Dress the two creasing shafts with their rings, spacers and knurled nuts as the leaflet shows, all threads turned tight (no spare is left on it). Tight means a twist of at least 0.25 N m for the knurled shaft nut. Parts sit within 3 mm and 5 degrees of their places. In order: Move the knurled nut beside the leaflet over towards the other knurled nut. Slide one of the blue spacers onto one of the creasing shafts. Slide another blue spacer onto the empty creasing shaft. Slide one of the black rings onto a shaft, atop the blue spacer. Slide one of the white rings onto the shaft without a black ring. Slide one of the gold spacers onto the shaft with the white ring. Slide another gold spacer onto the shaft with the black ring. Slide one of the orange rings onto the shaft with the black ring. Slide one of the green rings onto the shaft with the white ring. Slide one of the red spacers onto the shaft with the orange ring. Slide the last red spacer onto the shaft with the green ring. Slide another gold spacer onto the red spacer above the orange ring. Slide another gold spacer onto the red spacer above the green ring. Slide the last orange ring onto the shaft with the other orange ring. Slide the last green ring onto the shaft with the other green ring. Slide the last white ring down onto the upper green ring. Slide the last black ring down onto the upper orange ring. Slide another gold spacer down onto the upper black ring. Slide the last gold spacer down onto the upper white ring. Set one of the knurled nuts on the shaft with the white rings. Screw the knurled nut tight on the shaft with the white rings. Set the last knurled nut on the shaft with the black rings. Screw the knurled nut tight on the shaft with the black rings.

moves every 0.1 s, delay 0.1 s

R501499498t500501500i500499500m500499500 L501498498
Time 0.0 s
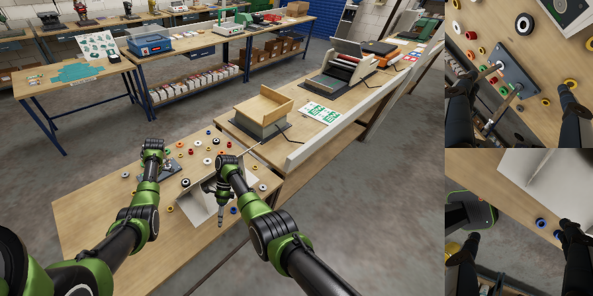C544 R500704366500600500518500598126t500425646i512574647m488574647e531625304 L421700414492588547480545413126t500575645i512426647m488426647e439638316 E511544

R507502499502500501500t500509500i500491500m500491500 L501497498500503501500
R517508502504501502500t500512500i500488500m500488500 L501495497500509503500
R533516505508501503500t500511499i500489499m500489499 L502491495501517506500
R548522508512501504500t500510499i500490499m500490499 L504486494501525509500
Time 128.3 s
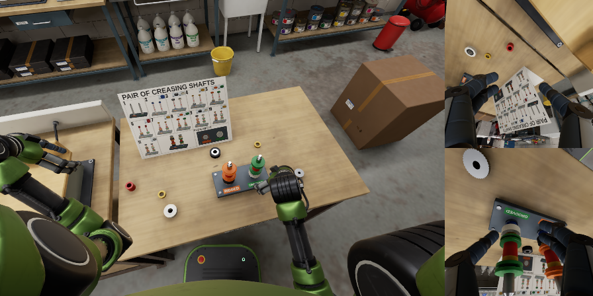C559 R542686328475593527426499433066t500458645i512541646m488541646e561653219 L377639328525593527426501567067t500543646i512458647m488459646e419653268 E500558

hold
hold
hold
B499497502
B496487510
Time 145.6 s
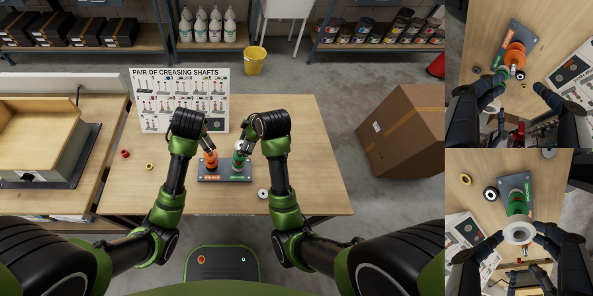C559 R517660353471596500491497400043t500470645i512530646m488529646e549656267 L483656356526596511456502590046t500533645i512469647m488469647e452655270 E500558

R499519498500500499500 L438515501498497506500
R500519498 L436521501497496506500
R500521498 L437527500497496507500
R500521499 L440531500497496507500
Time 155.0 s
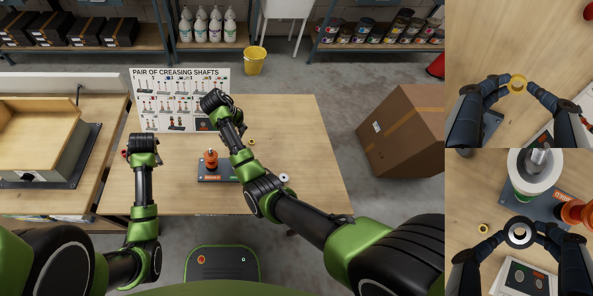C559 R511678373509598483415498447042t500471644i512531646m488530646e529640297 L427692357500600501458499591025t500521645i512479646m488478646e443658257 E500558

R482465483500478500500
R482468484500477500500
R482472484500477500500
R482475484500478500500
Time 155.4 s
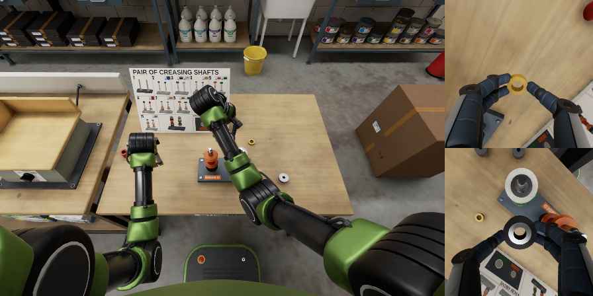C559 R505666367513598486432498426042t500471644i512531646m488530646e527642293 L427692357500600501458499591025t500521645i512479646m488478646e443658257 E500558

R482477484500478500500
R479479482500478500500
R476482479500478500500
R473488476500478500500
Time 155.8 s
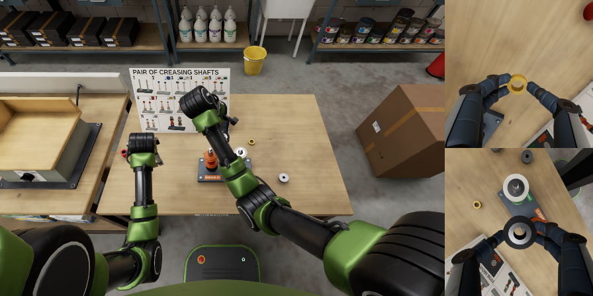C559 R498658362517598490454499411042t500471644i512531646m488530646e525643289 L427692357500600501458499591025t500521645i512479646m488478646e443658257 E500558

R473495476500480500500
R478500480500484500500
R485502486500489501500
R493502492
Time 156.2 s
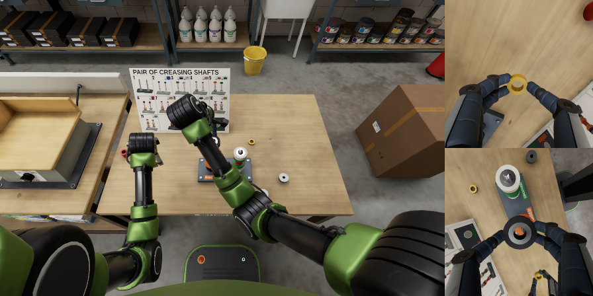C559 R489655355519598494477499403042t500471644i512531646m488530646e523645285 L427692357500600501458499591025t500521645i512479646m488478646e443658257 E500558

L501499499
hold
hold
R500504499499500500500
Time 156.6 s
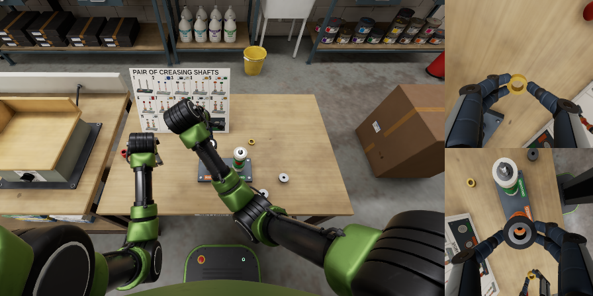C559 R487656353519598495482499402042t500471644i512531646m488530646e523645283 L427692357500600501458499591025t500521645i512479646m488478646e443658257 E500558

R500510499499500499500
R500516499
R500519499499500499500
R501519499
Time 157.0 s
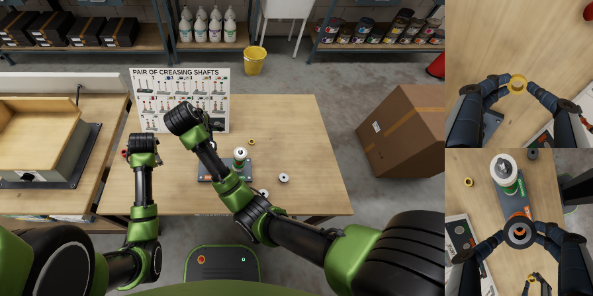C559 R487660353520598494482498402042t500471644i512531646m488530646e523646283 L427692357500600501458499591025t500521645i512479646m488478646e443658257 E500558

R501518499
R502519499
R501521499
R501519499
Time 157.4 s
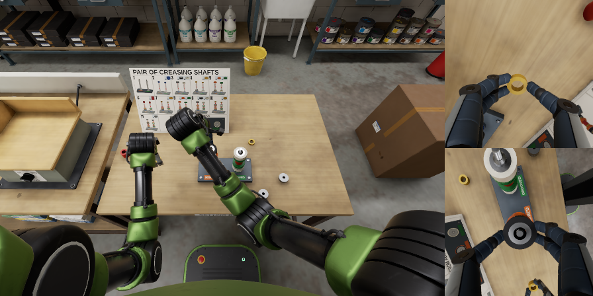C559 R486667353520598493482497402042t500471644i512531646m488530646e524647281 L427692357500600501458499591025t500521645i512479646m488478646e443658257 E500558

R501515499t500515496i500486496m500487497
Rt500505499i500495499m500496499
R501503498t500499500i500501500m500501500
Rt500498500i500502500m500502500
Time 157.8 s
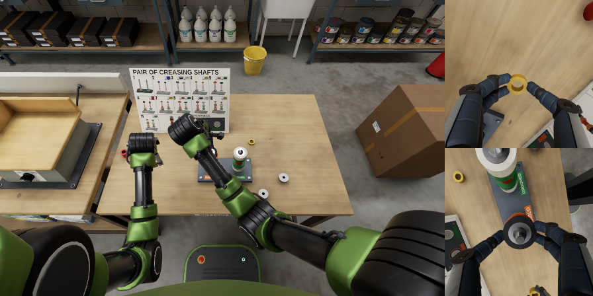C559 R486672353520598493482497402044t500470644i512532646m488531646e526648279 L427692357500600501458499591025t500521645i512479646m488478646e443658257 E500558

Rt500497500i500503500m500503500
Rt500497500i500504500m500504500
Rt500491500i500507500m500508500
Rt500492501
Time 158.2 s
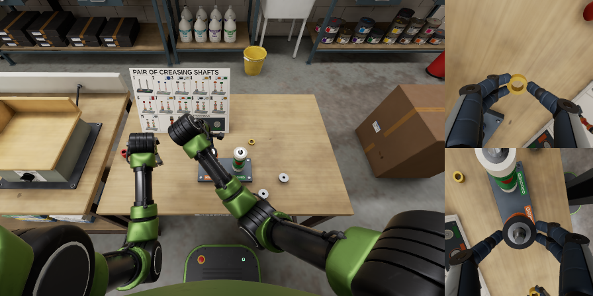C559 R486672353520598494482497402051t500466644i512535646m488534646e526648279 L427692357500600501458499591025t500521645i512479646m488478646e443658257 E500558

hold
hold
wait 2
R506494498 L506495499500501500500
R514489498t500504500i500496500m500496500 L514490498500502500500
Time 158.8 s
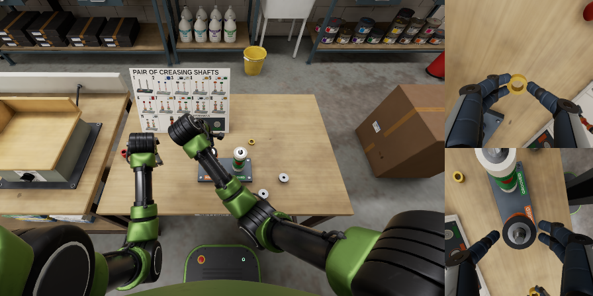C559 R487672353520598494482497402064t500459645i512540646m488540646e526648279 L427692357500600501458499591025t500521645i512479646m488478646e443658257 E500558

R527480501t500505500i500495500m500495500 L527481498500503500500
R538475508t500505500i500495500 L538473496500504501500
R542478524501500502500t500505500i500495500m500495500 L547466496500506501500t500491497i500506499
R542487540501500504500t500501500i500499500m500499500 L552463496500506500500
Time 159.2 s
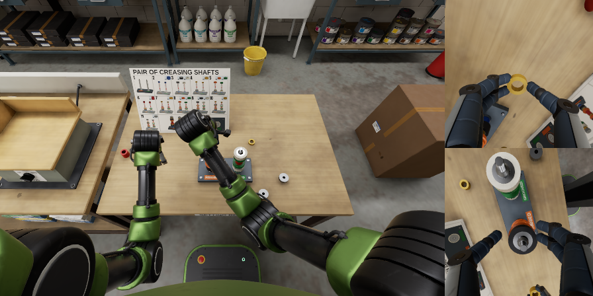C559 R494667354520598494482497402055t500463645i512536646m488536646e529649280 L434687356500600501461499592025t500521645i512479646m488478646e444658257 E500558

R539495552502500505500t500507499i500495500m500495500 L554462496499506500500t500489496i500507498m500510497
R537501556502500505500t500502500i500497500m500497500 L554462496499506499500t500488495i500509497m500511496
R537509554502500505500t500506499i500495499m500496499 L554461496499507500500t500487495i500511497m500512496
R539517550503500505500t500499500i500499500m500499500 L554461496500507499500
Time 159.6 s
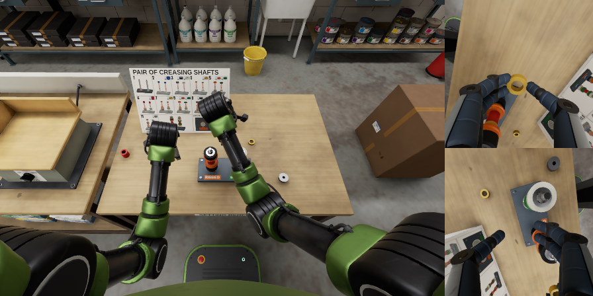C559 R507664370515599495482498402046t500469645i512532647m488532646e532647287 L452674355499600501468499595024t500520644i512479646m488478646e446657261 E500558

R540529542503500505500 L555462496500507500500
R540538535503500506500m500501501 L556465495500508499500
R539547526503499506500i500501500 L556470495499508500500t500490497i500508498m500511497
R538552520503499506500 L553477495499507499500t500488496i500510497m500512496
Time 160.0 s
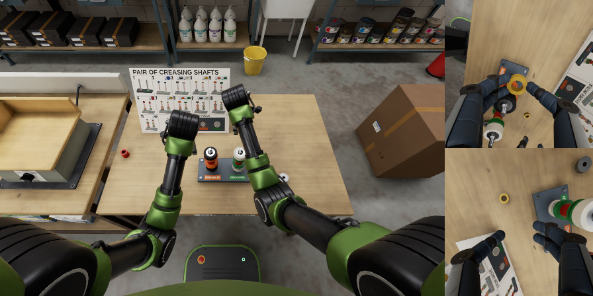C559 R520672386509600497482498402046t500468645i512531646m488531646e538645293 L470662354499600501476499597024t500520644i512479647m488478646e451655269 E500558

R534554514503500505500 L542489496499505500500t500490497i500509497m500511497
R531553509503500504500 L528499497500503499500t500492498i500507498m500509498
R523543505503500503500 L514504498
R516530502502500503500
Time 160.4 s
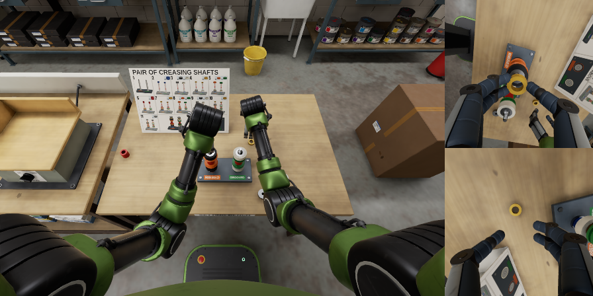C559 R532690392503600499482500402047t500468645i512532646m488532647e544647291 L485657353499600500483499598024t500520644i512479647m488478646e457653274 E500558

R508516501 Lt500491497m500508497
hold
hold
hold
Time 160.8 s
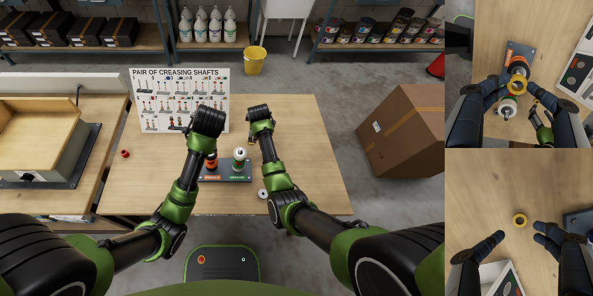C559 R536698393500600501482501402047t500468645i512532646m488532647e547648290 L487657353500600501483499599024t500520645i512479647m488478646e458653274 E500558

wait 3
R499499499
hold
hold
R500506499
R500514499t500503500i500496500m500496500
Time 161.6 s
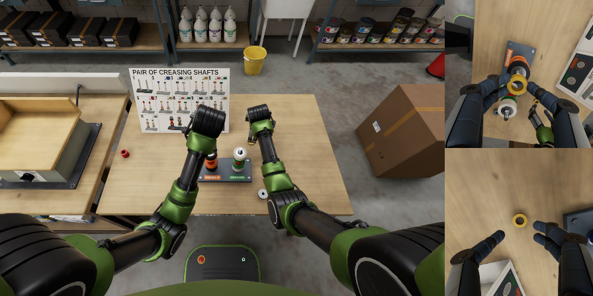C559 R536698393500600501482501402047t500468645i512532646m488532647e547648290 L487658353500600501483499599024t500520645i512479647m488478646e457653274 E500558

R500526498t500502500i500498500m500497500
R500532498t500507499i500494499m500494499
R500530498t500501500i500499500m500498500
R500521499t500506499i500495499m500495499
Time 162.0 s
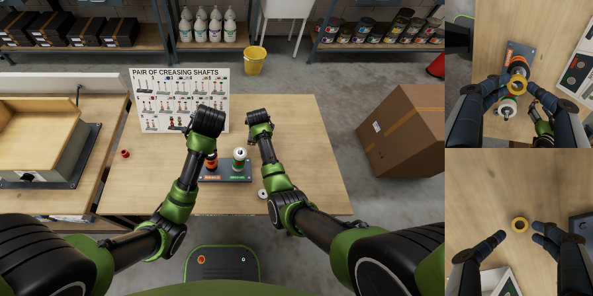C559 R536706393500600500482500402041t500471645i512529646m488528647e547648290 L487658353500600501483499599024t500520645i512479647m488478646e457653274 E500558

R501511499t500502501i500498501m500497500
R500505499t500510501i500490501m500490500
R500502499t500502500i500498500m500497500
Rt500510497i500492498m500492498
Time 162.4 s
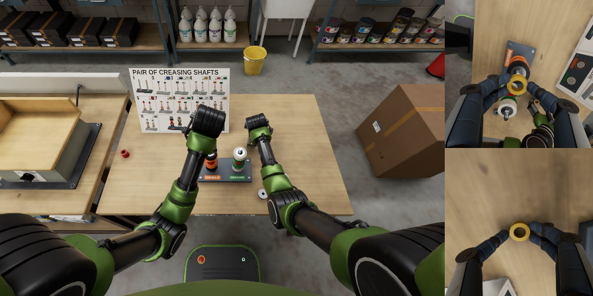C559 R536711393500600501482501402030t500476645i512524647m488523646e547648290 L487658353500600501483499599024t500520645i512479647m488478646e457653274 E500558

Rt500514494i500489496m500488496
hold
Rt500514495i500489496m500487496
R500498499i500489497
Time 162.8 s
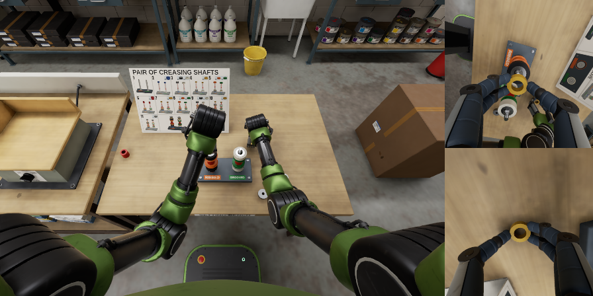C559 R536712393500600501482501402024t500480644i512521646m488521646e547648290 L487658353500600501483499599024t500520645i512479647m488478646e457653274 E500558

R500492499t500513496
R500482499
R500467499
R500456499
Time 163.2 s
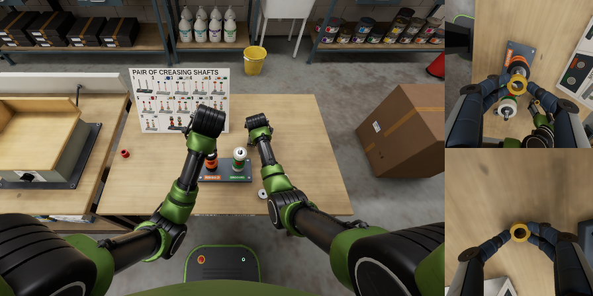C559 R536710393500600501482501402024t500479644i512521646m488521646e547648290 L487658353500600501483499599024t500520645i512479647m488478646e457653274 E500558

R500457499
R499466499
R499480499
hold
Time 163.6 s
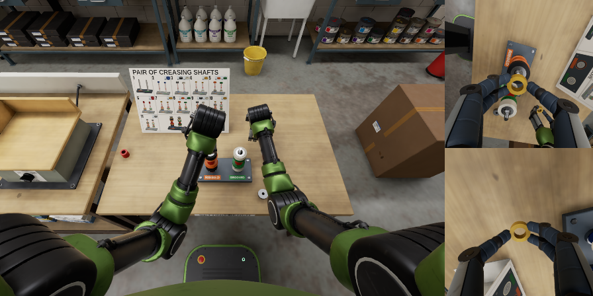C559 R536696393500600501482501402024t500479644i512521646m488521646e547648290 L487657353500600501483499599024t500520645i512479647m488478646e457653274 E500558

hold
R500499499
hold
L499500498
L499504499499501501500
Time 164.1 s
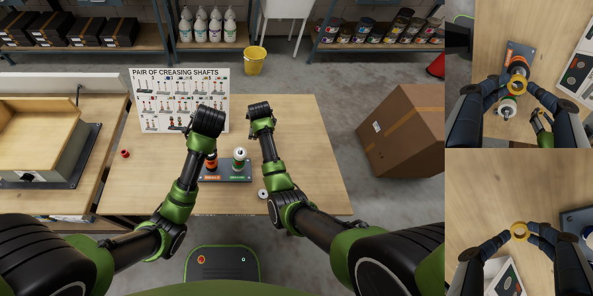C559 R536694393500600501482501402024t500479644i512521646m488521646e547648290 L487658353500600501483499599024t500520645i512479647m488478646e457653274 E500558

L499510499
L499515500499500501500
L499518500499500501500
L499517500
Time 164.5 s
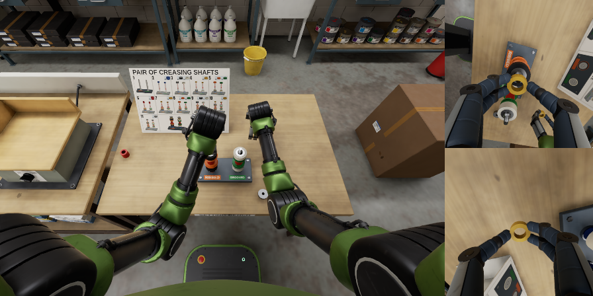C559 R536694393500600501482501402024t500479644i512521646m488521646e547648290 L487660353499600500484500599024t500520645i512479647m488478646e457654273 E500558

L499516499
L500514499
L500512499t500494498i500505498m500506499
L500507499t500498499i500502499m500502499
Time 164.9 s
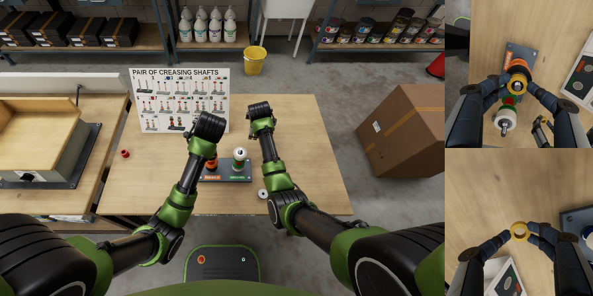C559 R536694393500600501482501402024t500479644i512521646m488521646e547648290 L486666353498600499484501599024t500520645i512479647m488478646e456654270 E500558

Lt500501500i500499500m500499500
Lt500502500i500498500m500498500
Lt500503500i500496500m500497500
Lt500504500i500495500m500496500
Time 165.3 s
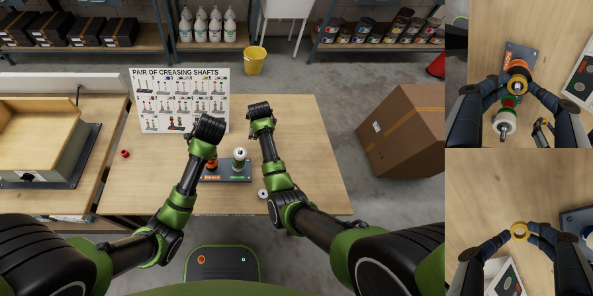C559 R536694393500600501482501402024t500479644i512521646m488521646e547648290 L487668353498600499484501599028t500523645i512478646m488477646e455655270 E500558

Lt500507500i500491500m500492500
Lt500506501i500491501m500491501
Li500492501m500491501
Lt500502501i500498500m500495501
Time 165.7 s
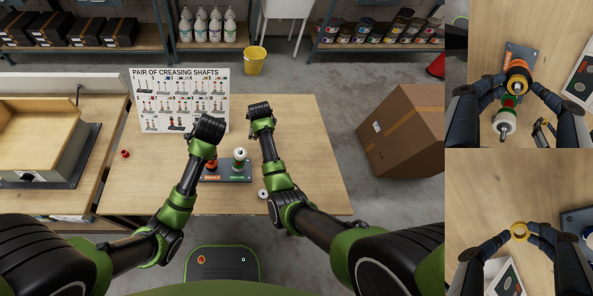C559 R536694393500600501482501402024t500479644i512521646m488521646e547648290 L487668353498600499484501599043t500529645i512469647m488469646e455655270 E500558

Li500501500m500501500
Lt500501500i500502500m500504500
hold
hold
R498493495 L495494498
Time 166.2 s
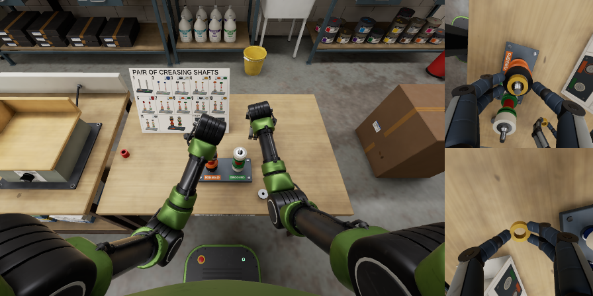C559 R536694393500600501482501402024t500479644i512521646m488521646e547648290 L487668353498600499484501599044t500531646i512469647m488469647e455655270 E500558

R496486490 L488488497t500504500i500496500m500496500
R491473482 L476483494500498498500t500507500i500494500m500494500
R488462474 L467483492501496495500t500506500
R484452468 L461492489503493491500
